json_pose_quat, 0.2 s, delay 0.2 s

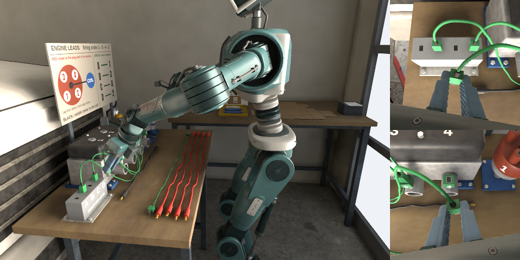R 461 -127 190, 57 -2 -82, 18 -97 15, 17. L 501 334 143, 57 1 -82, -19 -97 -14, 17. Base. Camera 117 1041 512, 13 -94 -31, -99 -13 -2
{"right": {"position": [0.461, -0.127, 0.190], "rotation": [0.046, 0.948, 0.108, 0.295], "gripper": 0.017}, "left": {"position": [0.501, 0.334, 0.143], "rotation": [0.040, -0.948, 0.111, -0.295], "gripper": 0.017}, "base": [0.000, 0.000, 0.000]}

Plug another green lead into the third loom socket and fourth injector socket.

{"right": {"position": [0.510, -0.117, 0.169], "rotation": [0.011, 0.933, 0.021, 0.360], "gripper": 0.000}, "left": {"position": [0.553, 0.334, 0.120], "rotation": [0.007, -0.932, 0.024, -0.360], "gripper": 0.000}}
